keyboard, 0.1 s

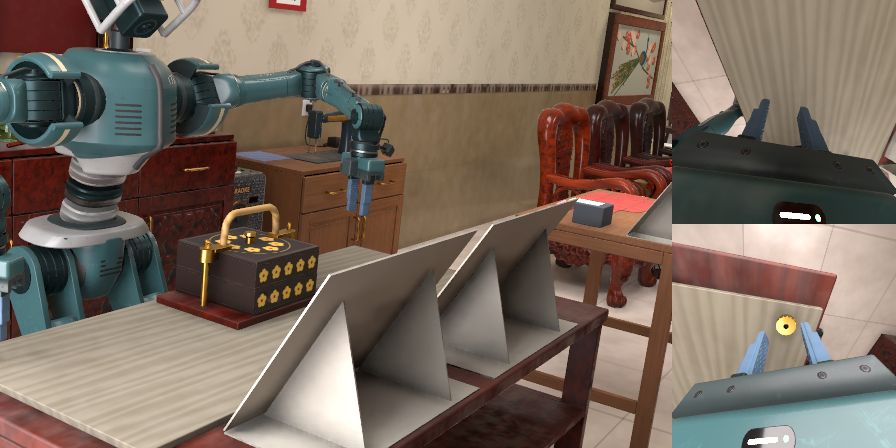R -490 501 1291, 1 100 0, -98 1 21, 46. L 88 405 2008, -1 100 0, 55 0 -83, 40. Base. Camera 1406, 2 22 98, 100 -9 0

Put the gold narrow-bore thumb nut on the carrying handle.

R> f7
